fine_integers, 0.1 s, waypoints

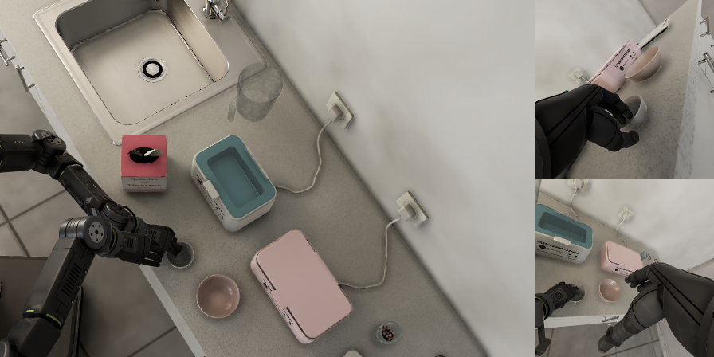R 468 17 324, 0 0 -100, 100 0 0, 81, tips 13 -10 103, 18 89 104, 3 90 105, -11 90 102, -24 88 86. L 541 83 28, 34 -8 -94, -91 21 -35, 20, tips 13 -23 105, 20 -56 105, 5 -56 105, -8 -34 55, -18 -33 50. Camera 532 -325 1793, 15 33 -93, 99 -1 16
46825,1672,32406,-22210,-22212,33,8060,1252,-1035,10329,1776,8898,10428,330,8962,10528,-1055,8989,10218,-2367,8784,8576,54058,8288,2774,-17938,22617,-4083,2015,1276,-2304,10465,1960,-5607,10523,517,-5552,10541,-842,-3373,5528,-1811,-3255,5042

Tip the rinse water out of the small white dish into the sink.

46833,1725,32411,-22214,-22217,18,8060,1252,-1034,10329,1776,8898,10428,330,8961,10529,-1056,8989,10218,-2367,8784,8577,54049,8291,2865,-17981,22620,-4166,996,1276,-2904,10465,1960,-5107,10523,517,-5051,10541,-858,-3360,5547,-1821,-3248,5033
